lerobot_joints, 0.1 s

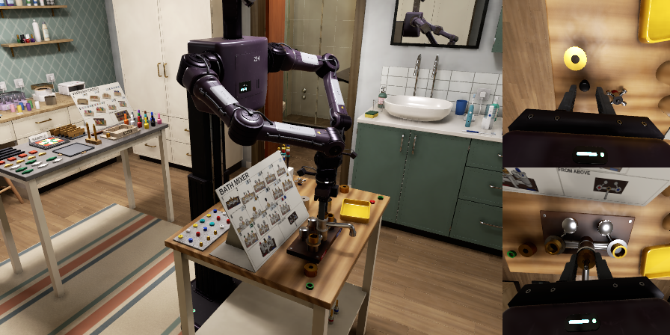R joints 64 13 -86 66 -76 -22 122, 498 -40 124, 0 0 -100, -29 96 0, 32. L joints 67 69 -118 100 -42 -16 -57, 328 361 50, 0 0 -100, 12 -99 0, 37. Torso joints 921. Base. Camera 1047 -1119 814, -58 71 -40, 78 63 -1
{"right_j1.pos": 63.9, "right_j2.pos": 13.3, "right_j3.pos": -86.1, "right_j4.pos": 65.7, "right_j5.pos": -76.4, "right_j6.pos": -22.2, "right_j7.pos": 122.1, "right_grip.pos": 29, "left_j1.pos": 66.6, "left_j2.pos": 68.8, "left_j3.pos": -117.8, "left_j4.pos": 100.3, "left_j5.pos": -41.5, "left_j6.pos": -16.0, "left_j7.pos": -56.8, "left_grip.pos": 34, "t1.pos": 920.7, "forward.pos": 0.0, "left.pos": 0.0, "turn_left.pos": 0.0}

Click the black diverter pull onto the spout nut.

{"right_j1.pos": 63.6, "right_j2.pos": 13.2, "right_j3.pos": -85.6, "right_j4.pos": 65.3, "right_j5.pos": -76.6, "right_j6.pos": -22.5, "right_j7.pos": 124.2, "right_grip.pos": 21, "left_j1.pos": 66.7, "left_j2.pos": 68.8, "left_j3.pos": -117.8, "left_j4.pos": 100.3, "left_j5.pos": -41.6, "left_j6.pos": -16.0, "left_j7.pos": -56.8, "left_grip.pos": 34, "t1.pos": 920.7, "forward.pos": 0.0, "left.pos": 0.0, "turn_left.pos": 0.0}
